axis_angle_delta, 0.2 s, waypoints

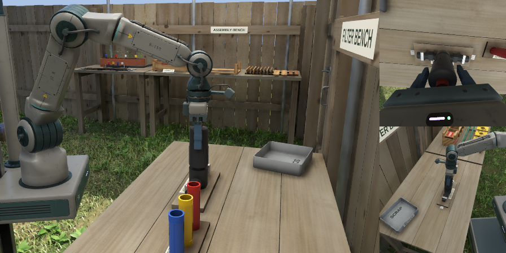R 547 -168 161, 1 1 -100, -23 -97 -1, 70. Camera 381 -1138 479, 14 95 -27, 99 -14 0

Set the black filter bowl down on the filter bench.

position: -0.1 0.0 -0.1; rotation: 0.03 0.04 -1.00 13.6
